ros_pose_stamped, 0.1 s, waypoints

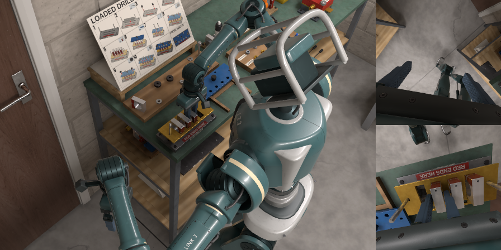R 375 -109 73, -1 0 -100, 16 99 0, 25. L 302 382 186, 0 0 -100, 39 -92 0, 110. Base. Camera -129 747 1286, 31 -52 -79, -83 -56 4
right_pose: {position: {x: 0.3753, y: -0.1089, z: 0.0725}, orientation: {x: -0.082, y: -0.997, z: 0.002, w: 0.003}}
right_gripper: {position: 0.0248}
left_pose: {position: {x: 0.3025, y: 0.3823, z: 0.1858}, orientation: {x: -0.980, y: -0.200, z: -0.001, w: 0.001}}
left_gripper: {position: 0.1100}
base: {forward: 0.0000, left: 0.0000, turn_left: 0.000}

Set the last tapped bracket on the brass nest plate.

right_pose: {position: {x: 0.4069, y: -0.0993, z: 0.1170}, orientation: {x: -0.083, y: -0.997, z: -0.001, w: 0.001}}
left_pose: {position: {x: 0.3026, y: 0.3827, z: 0.1857}, orientation: {x: -0.980, y: -0.200, z: -0.001, w: 0.001}}
base: {forward: -0.0001, left: 0.0000, turn_left: 0.000}
